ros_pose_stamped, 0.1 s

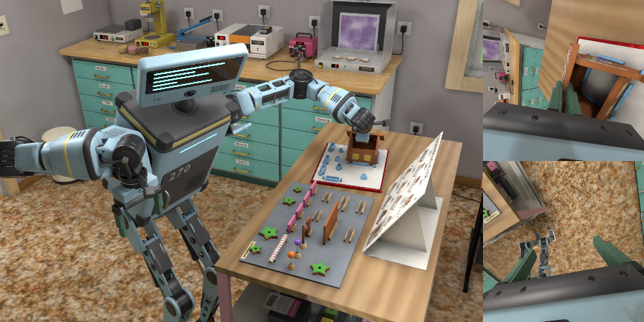R 328 -375 261, 0 0 -100, 0 -100 0, 110. L 414 688 124, -29 71 -64, 23 -60 -77, 7. Base. Camera 1237 -962 1012, -59 64 -49, 75 66 -4
right_pose: {position: {x: 0.3284, y: -0.3749, z: 0.2608}, orientation: {x: 1.000, y: 0.000, z: 0.000, w: 0.000}}
right_gripper: {position: 0.1100}
left_pose: {position: {x: 0.4145, y: 0.6878, z: 0.1239}, orientation: {x: -0.890, y: -0.168, z: 0.082, w: 0.417}}
left_gripper: {position: 0.0072}
base: {forward: 0.0000, left: 0.0000, turn_left: 0.000}

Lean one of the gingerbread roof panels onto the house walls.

right_pose: {position: {x: 0.3284, y: -0.3750, z: 0.2608}, orientation: {x: 1.000, y: 0.000, z: 0.000, w: 0.000}}
left_gripper: {position: 0.0202}
